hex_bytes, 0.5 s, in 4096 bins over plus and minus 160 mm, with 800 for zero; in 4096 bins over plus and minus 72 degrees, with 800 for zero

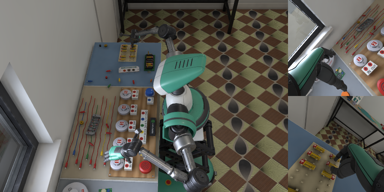R -147 1522 1825, -9 100 1, 5 0 100, 9, tips 15 29 124, 15 64 125, 6 43 74, -10 40 66, -21 39 59. L -177 1318 688, 0 100 0, 95 0 -31, 96, tips 15 12 123, 21 -106 124, 4 -106 125, -13 -107 122, -28 -104 102. Base. Camera 1563, -3 77 64, 100 4 0

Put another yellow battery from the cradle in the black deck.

7D680B8FA8017F3810E74800800800800800800800800800800800800800800800800800800800800800000800800800800800800800800800800800800800800800800800800
